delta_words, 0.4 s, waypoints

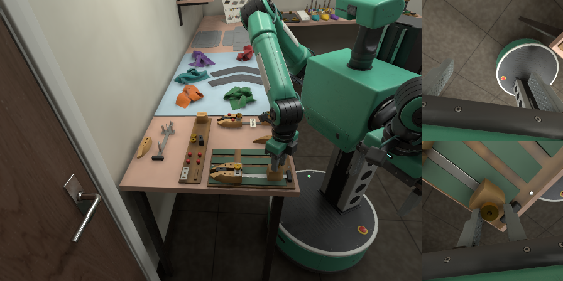R 185 597 592, 0 100 1, 73 -1 68, 32. L 326 434 344, 0 100 0, -37 0 93, 110. Base. Camera 1492, -4 63 78, 100 7 0

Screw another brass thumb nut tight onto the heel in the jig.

R left 5 up 8 away 1 ccw 22 L left 1 away 1 tipaway 0 B501500500
